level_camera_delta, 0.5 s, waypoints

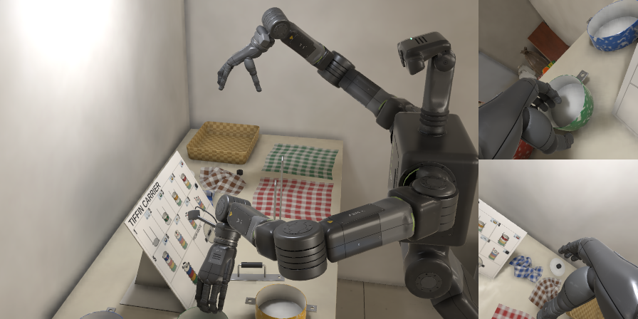R 2 499 1519, 0 100 0, -98 0 20, 96, tips 15 -12 123, 21 106 124, 4 106 125, -13 107 122, -28 104 102. L -70 863 984, 0 100 0, 40 0 92, 55, tips 15 -12 124, 21 -82 125, 4 -82 125, -12 -82 122, -27 -84 109. Base. Camera 954, 0 44 90, 100 0 0

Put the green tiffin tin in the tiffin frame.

R500500500 L505554505500500500499t500500500i500499500m500499500r500500500 B500500500
